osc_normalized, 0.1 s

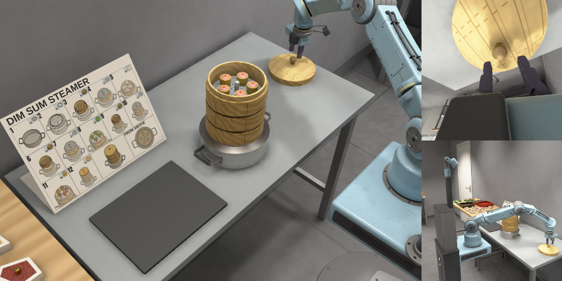R 661 -298 88, 0 0 -100, 94 -35 0, 41. Base. Camera -115 978 1085, 49 -51 -70, -72 -70 1

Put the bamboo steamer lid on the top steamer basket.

[0.011, 0.029, -0.034, 0.000, 0.000, 0.000, -0.14, 0.000, 0.000, 0.000]
